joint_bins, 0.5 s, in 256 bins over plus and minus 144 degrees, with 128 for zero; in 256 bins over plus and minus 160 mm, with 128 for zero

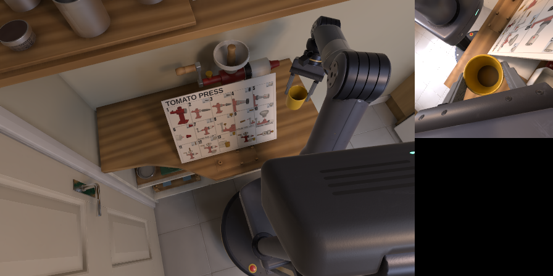R joints 24 33 79 9 101 17, 397 -115 211, -43 36 -83, 66 75 -2, 66. Torso joints 570. Base. Camera -21 281 974, 41 -4 -91, -25 -97 -7

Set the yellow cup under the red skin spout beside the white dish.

132 142 118 140 118 147 130 128 128 128 128
